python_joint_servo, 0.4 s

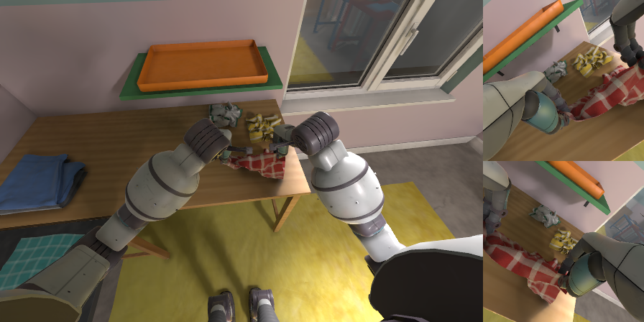R joints 18 28 -16 134 17 -97 30, 519 -189 208, 0 1 -100, 100 2 0, 0, tips 21 51 151, 29 70 153, 6 69 153. L joints 35 24 -45 130 11 -103 48, 518 14 206, -1 0 -100, -100 8 1, 0, tips 21 -52 152, 30 -70 155, 6 -65 153. Torso joints 559. Base. Head -6 54. Camera 113 -7 749, 58 -6 -81, -10 -100 0
right.servo_j([0.312, 0.496, -0.275, 2.346, 0.298, -1.700, 0.527])
right.gripper.move(0.000)
right.move_thumb(0.021, 0.051, 0.151)
right.move_index(0.029, 0.070, 0.153)
right.move_middle(0.006, 0.069, 0.153)
left.servo_j([0.608, 0.414, -0.780, 2.263, 0.189, -1.791, 0.838])
left.gripper.move(0.000)
left.move_thumb(0.021, -0.052, 0.152)
left.move_index(0.030, -0.070, 0.155)
left.move_middle(0.006, -0.065, 0.153)
torso.move(0.559)
base.move(0.000, 0.000, 0.000)
head.move(-0.099, 0.951)

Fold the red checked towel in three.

right.servo_j([0.358, 0.469, -0.307, 2.353, 0.283, -1.754, 0.541])
right.move_thumb(0.025, 0.074, 0.141)
right.move_index(0.029, 0.053, 0.146)
right.move_middle(0.006, 0.062, 0.150)
left.servo_j([0.620, 0.444, -0.746, 2.282, 0.227, -1.806, 0.836])
left.move_thumb(0.025, -0.078, 0.140)
left.move_index(0.029, -0.050, 0.146)
left.move_middle(0.007, -0.060, 0.150)
head.move(-0.097, 0.951)
